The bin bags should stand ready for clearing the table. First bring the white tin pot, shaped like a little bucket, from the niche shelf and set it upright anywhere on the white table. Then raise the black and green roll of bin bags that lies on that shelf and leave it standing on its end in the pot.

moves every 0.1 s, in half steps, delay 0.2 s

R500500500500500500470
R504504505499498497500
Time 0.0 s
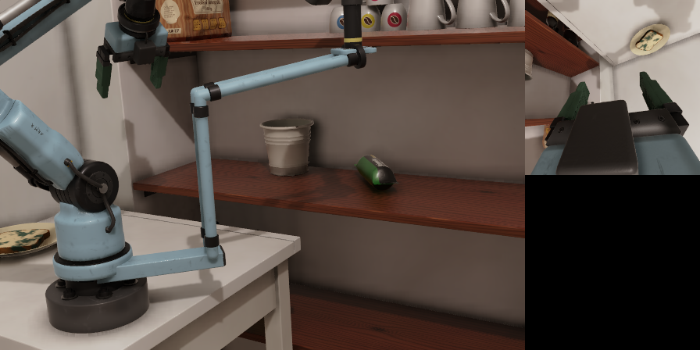C514 R437530553471581551418505444094

R512510512500496493500
R524522522499494483500
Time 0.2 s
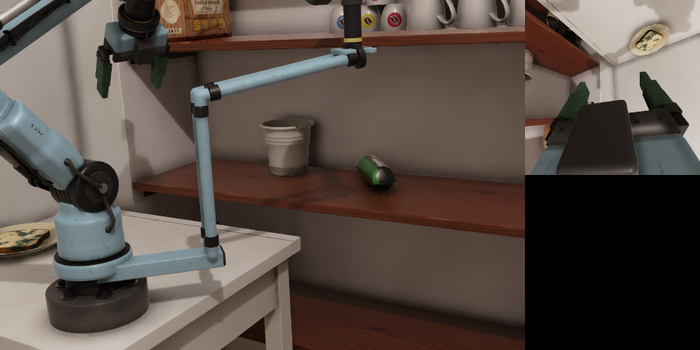C514 R437530553471581551418505444094

R536534533496490475500
R544540543497486470500
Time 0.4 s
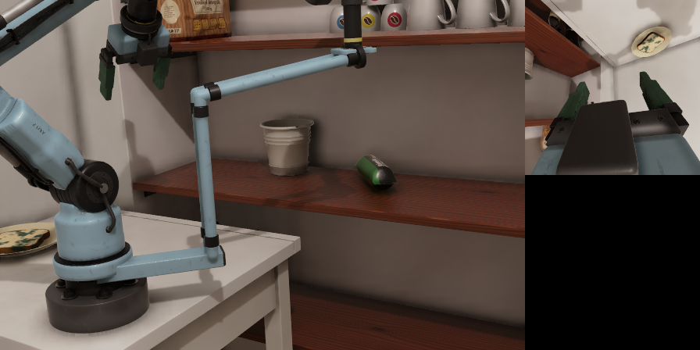C514 R438531554472582550419507442094

R550544546497486466500
R551544547498486464500
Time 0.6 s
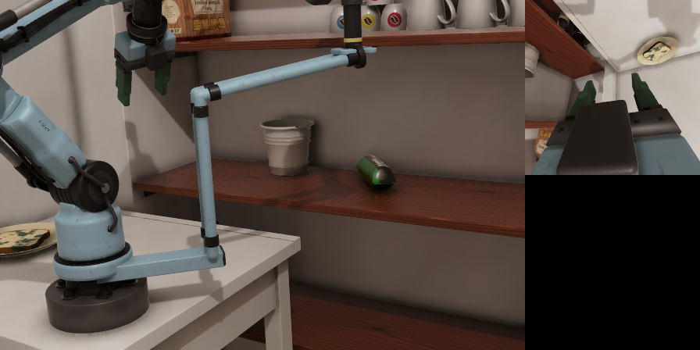C514 R443535559479586547423515438064

R553544548496486463500
R551542547495486465500
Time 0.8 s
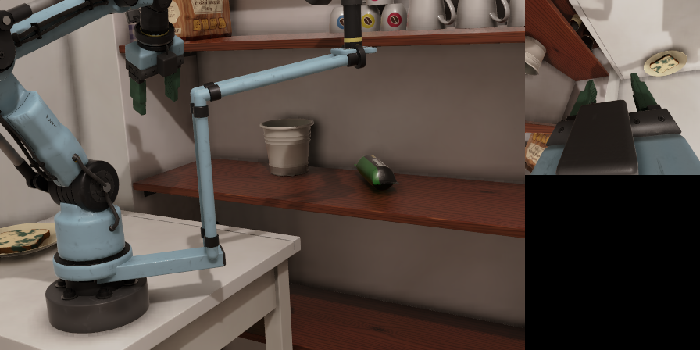C514 R448540564488588546429524434064

R550542546497486466500
R549542548497486466500
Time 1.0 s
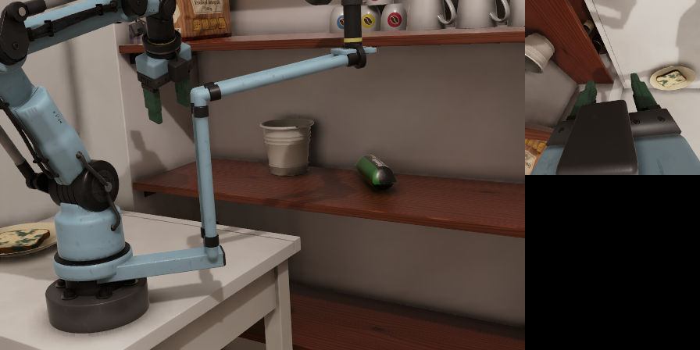C514 R454545569497590544436532430064

R550540549495486465500
R550538549495486465500
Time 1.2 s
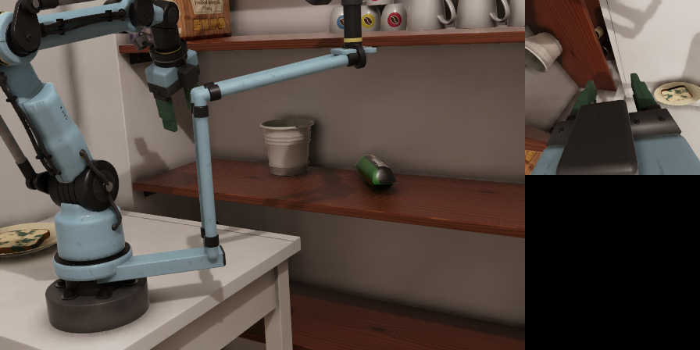C514 R459550574506590543445539426064

R550538549497486466500
R549536550497486466500
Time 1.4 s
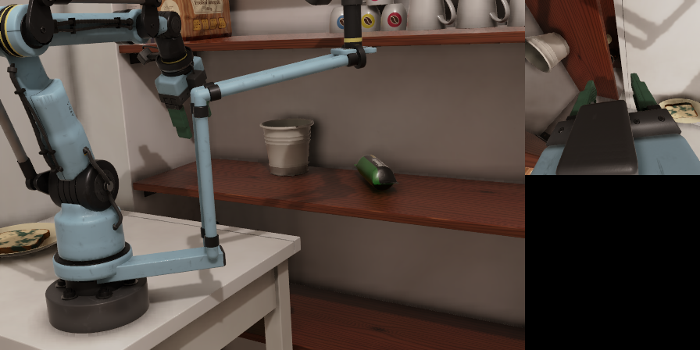C514 R463553578513590542452543424064

R551534551497486466500
R551528551495486465500
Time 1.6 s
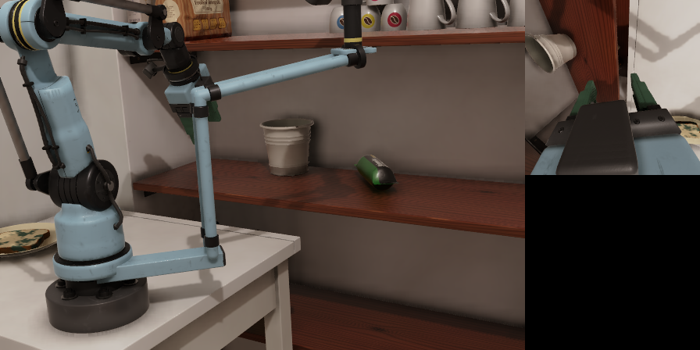C514 R469557583522588542462548421064

R551522551495486465500
R550514553495486465500
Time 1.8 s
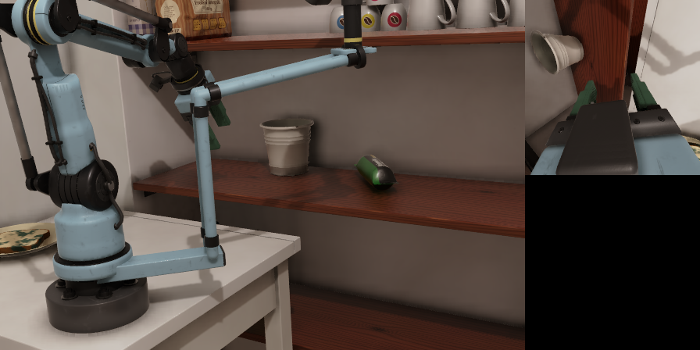C514 R474561589531585543472551418064

R551508556495486465500
R551502558495484465500
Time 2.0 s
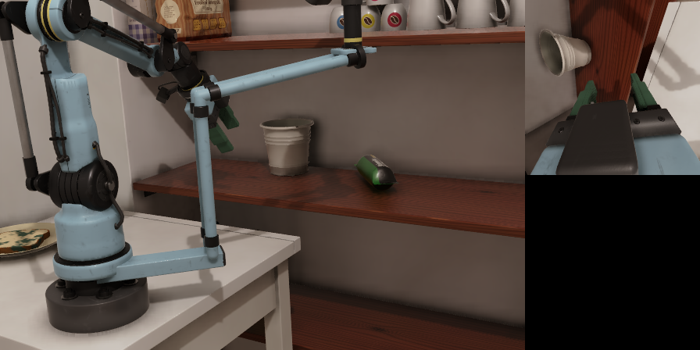C514 R481564596542580543486552416064

R553496560495484465500
R553488560495486465500
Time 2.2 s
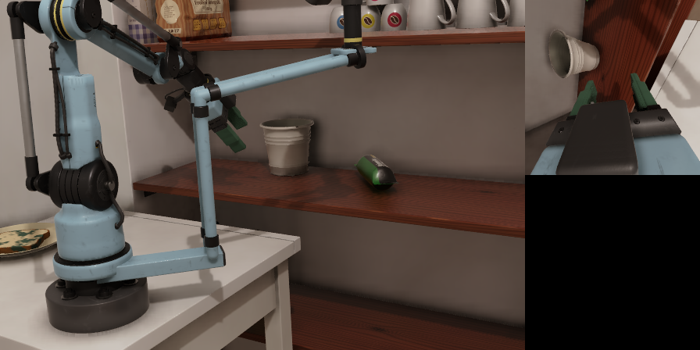C514 R485564600548576544495552415064

R554482562495486465500
R552480561496486467500
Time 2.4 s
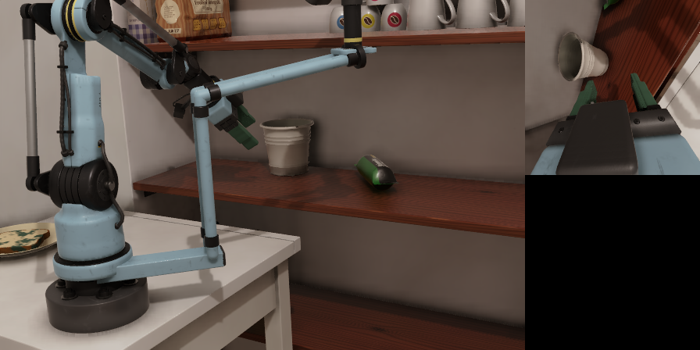C514 R492564608556569546509550414064

R550480560496486467500
R541482548495490474500
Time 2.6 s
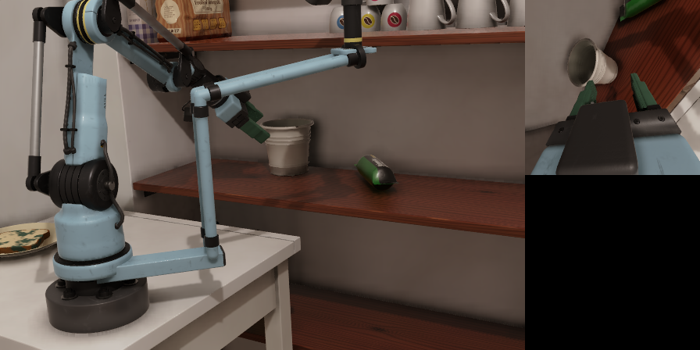C514 R497562615562562548520546414064

R529486534497492482500
R517492519499496490500
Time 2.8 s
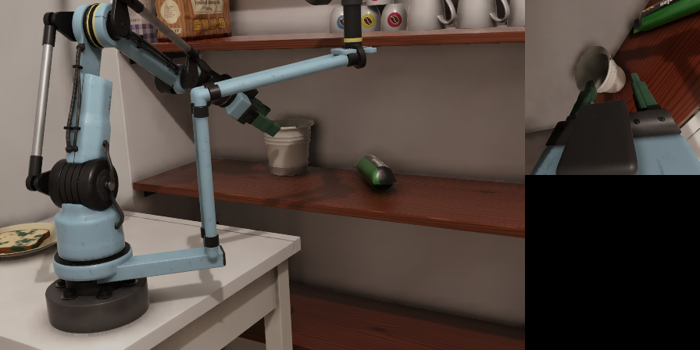C514 R503560621566556550529542414064

hold
R500498500501500498500
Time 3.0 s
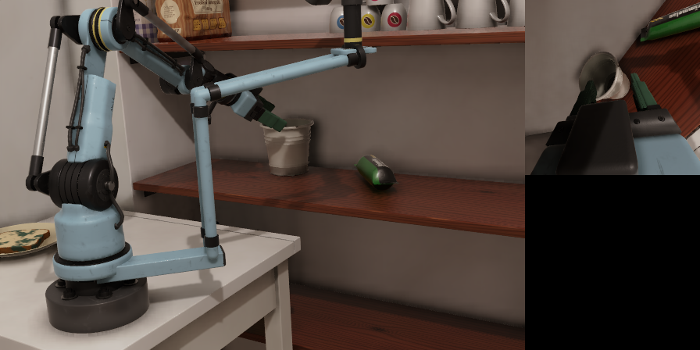C514 R505559624568552551534539414064

R498500499
hold
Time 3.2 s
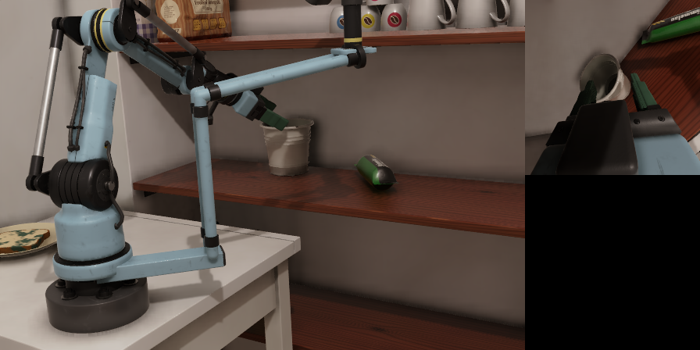C514 R506558625569552551534539414064

R505504503
R513508505499500502500
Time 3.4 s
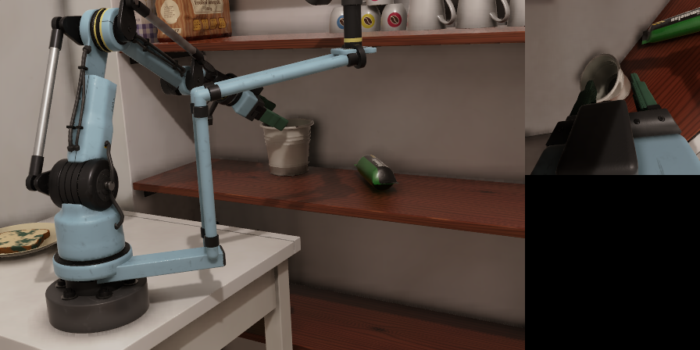C514 R505558625569551551534539415064

R524518510498498503500
R535526516499496506500
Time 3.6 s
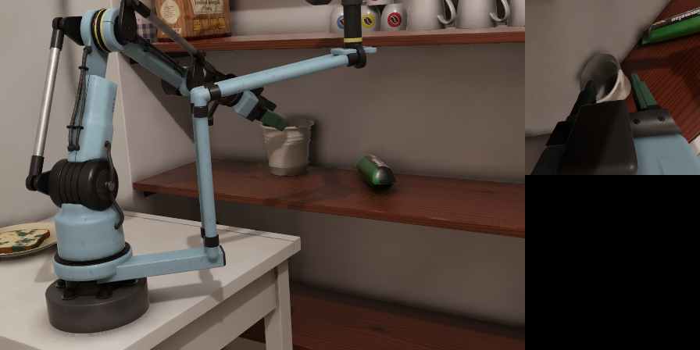C514 R506559625569551551534539415064

R540532519498496508500
R543534521498496508500
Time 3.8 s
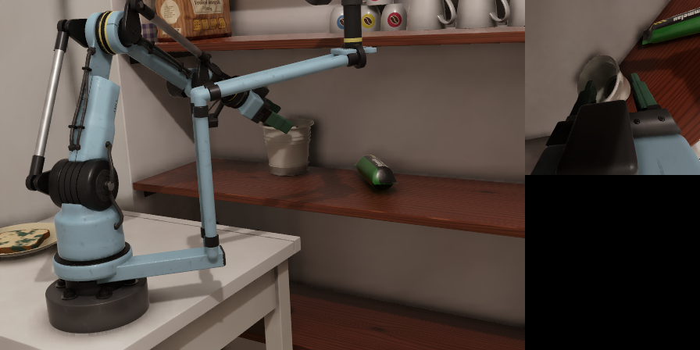C514 R509561627567553551534539415064

R539532521496498507500
R531526518497498505500
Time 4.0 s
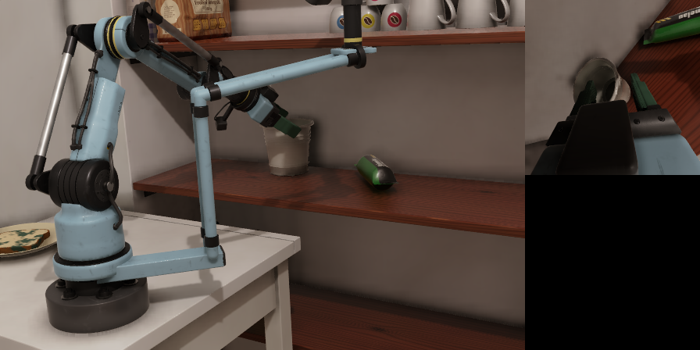C514 R514565629565555552534539415064

R521520515498498503500
R513514510501498503500
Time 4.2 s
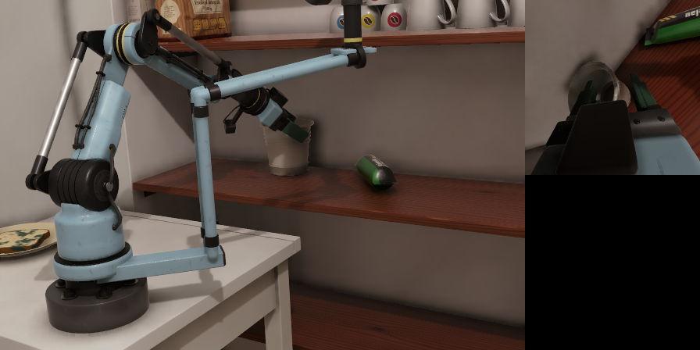C514 R518568631563558551534539414064

R506508506
R503502502499500502500
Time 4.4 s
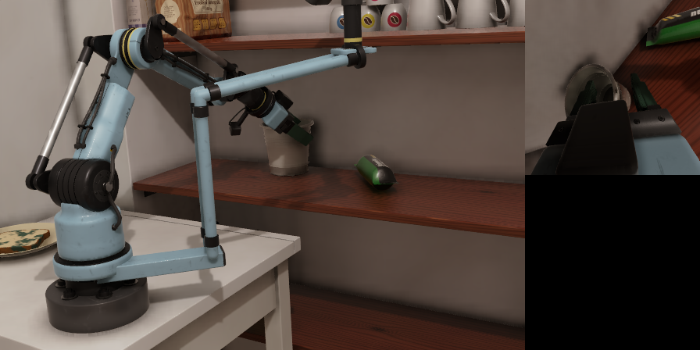C514 R519570632563558552534539414064

hold
hold
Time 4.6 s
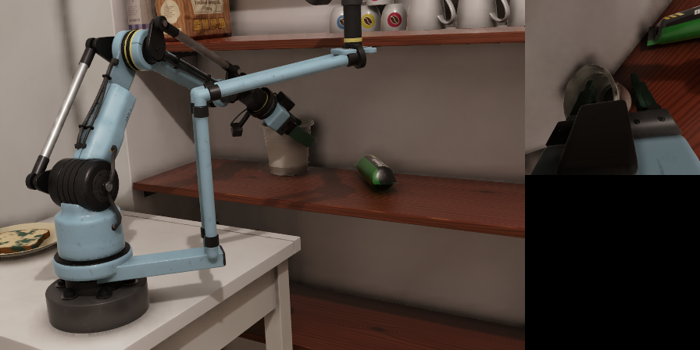C514 R520571633562559552534539415064

R498500499500500500460
R498500499500500500460
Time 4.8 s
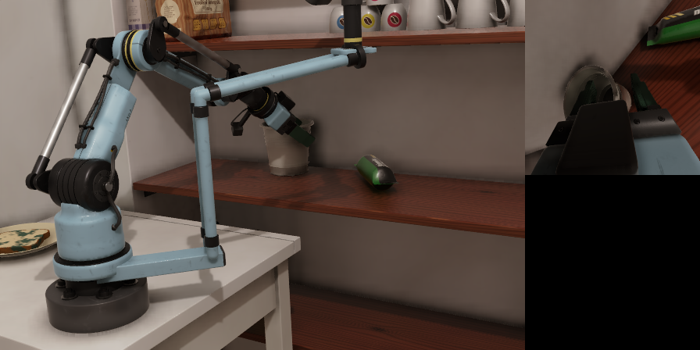C514 R520570633562559552534539414064

R499500502500500500460
hold
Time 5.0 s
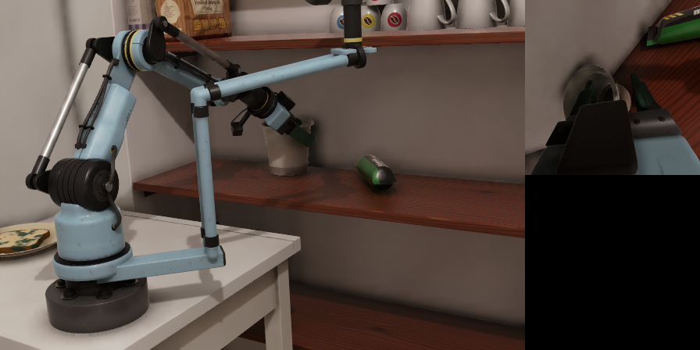C514 R520570633562559552534539414064

R500500500500500500460
R500500500500500500460
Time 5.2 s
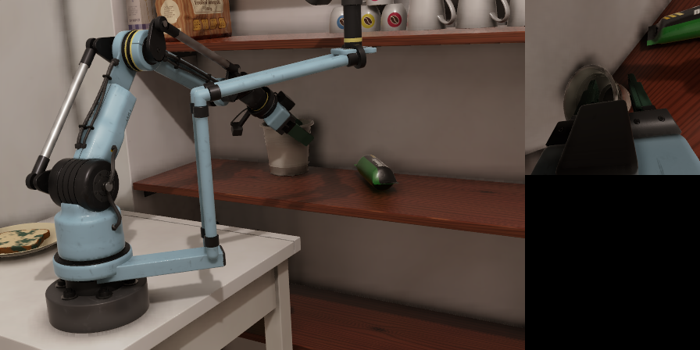C514 R520570633562559552534539414047

hold
hold
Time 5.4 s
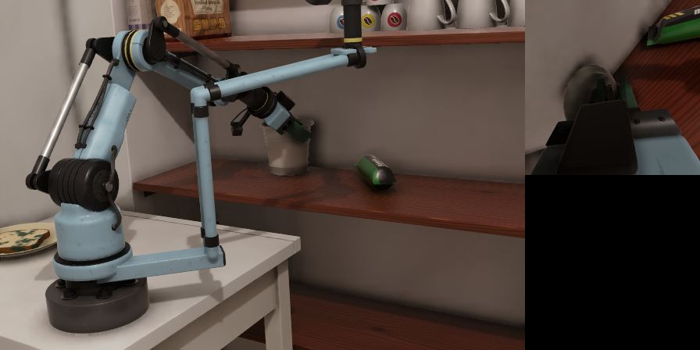C514 R520570633562559552534539414025

hold
R500496500
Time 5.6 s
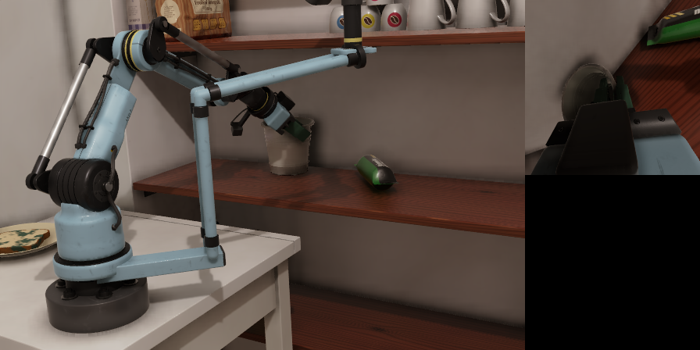C514 R520571633562560552534539414016

R498490499
R496480495
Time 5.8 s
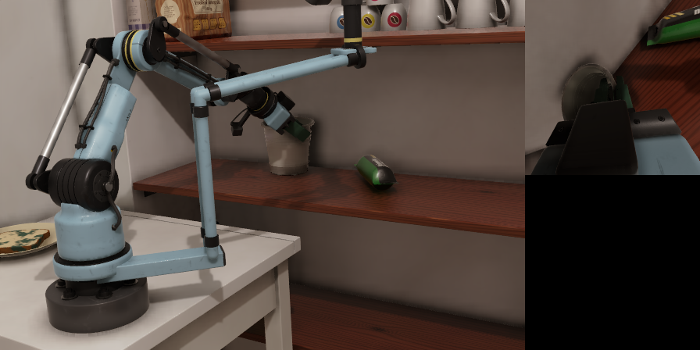C514 R520570633562560552534539414016

R494470490
R493470489
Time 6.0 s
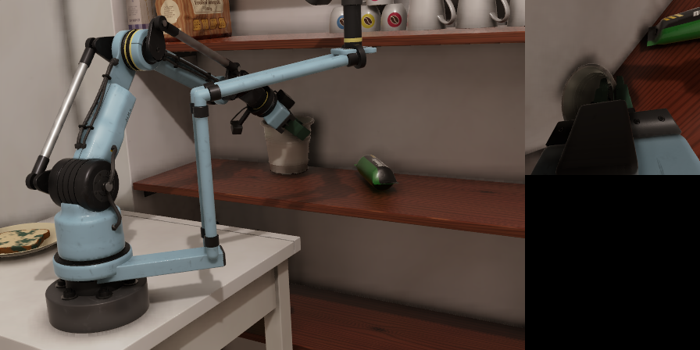C514 R520570633562560552534539414016

R494476490
R495486492
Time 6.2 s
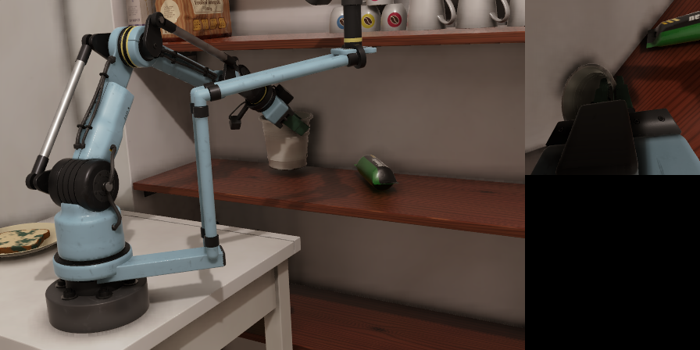C514 R519566632562560552534539414016

hold
hold
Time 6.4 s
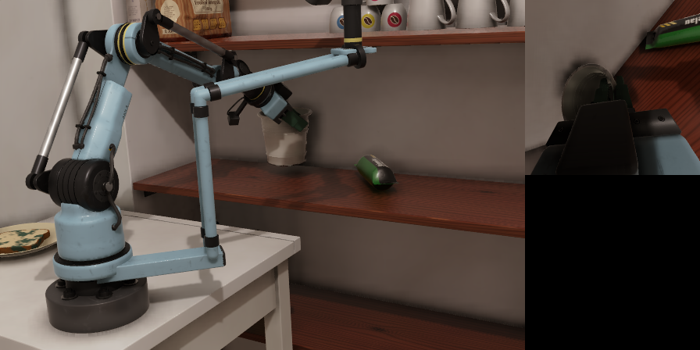C514 R519564631562560552534539414016

R498500499
R487500490503500499500
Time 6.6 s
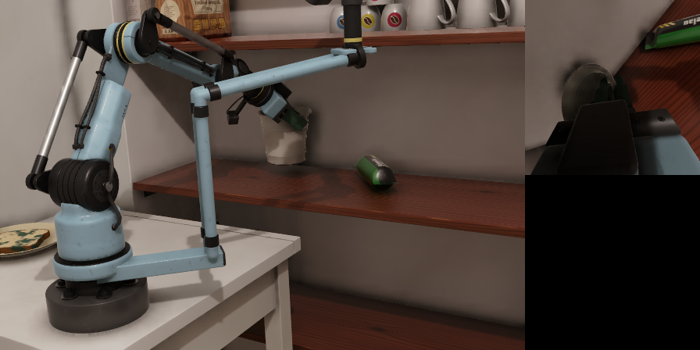C514 R519563630562560552534539414016

R472500476503502499500
R450500459503504499500
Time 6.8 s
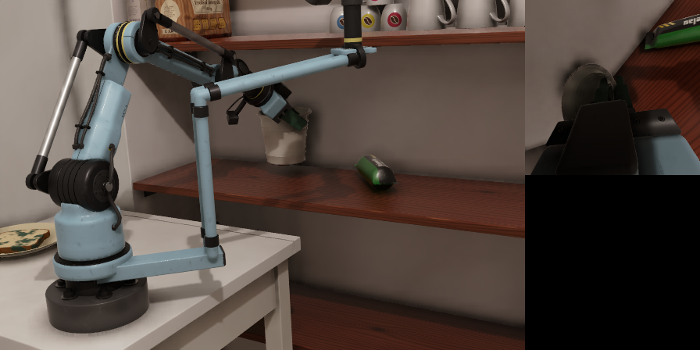C514 R518564630562560552534539414016

R430502442501504498500
R418500430500506500500
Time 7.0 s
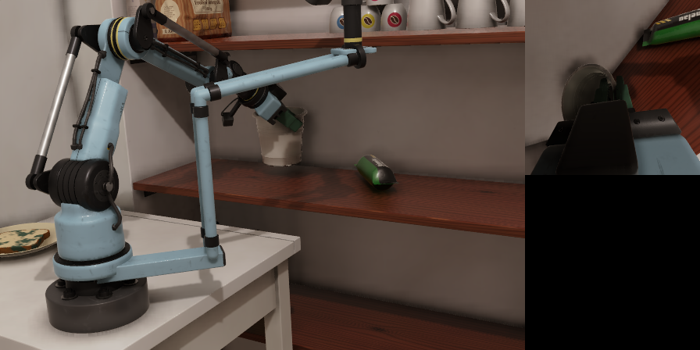C514 R515564627562559552534540415016

R414498425499508502500
R411496426499508502500
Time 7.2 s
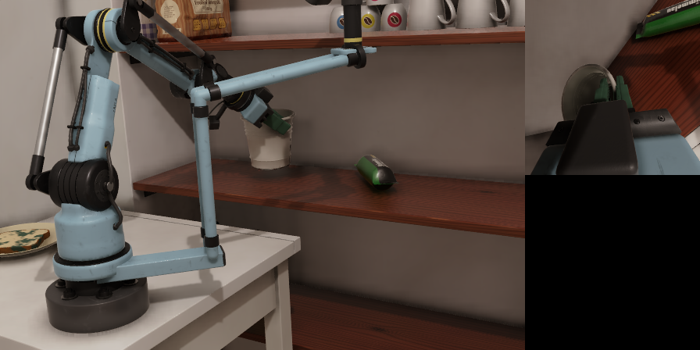C514 R506564620564558551533540414016

R410496428499506502500
R410498428499506502500
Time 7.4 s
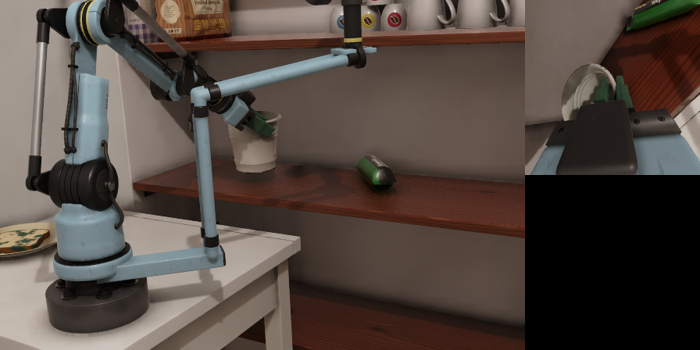C514 R497563612565558549530540413016

R411500426499508502500
R411502426499508502500
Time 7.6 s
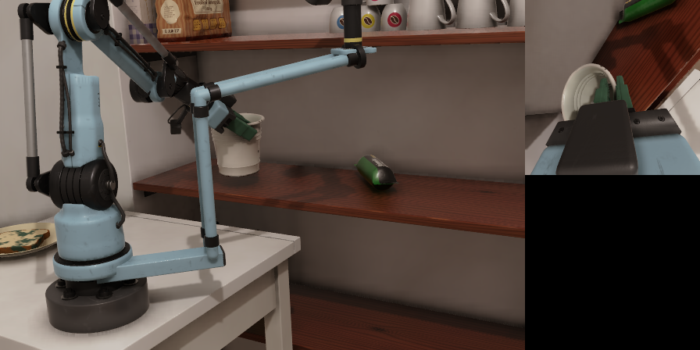C514 R488563604565559548528540413016

R412506429500508500500
R412514429500508500500
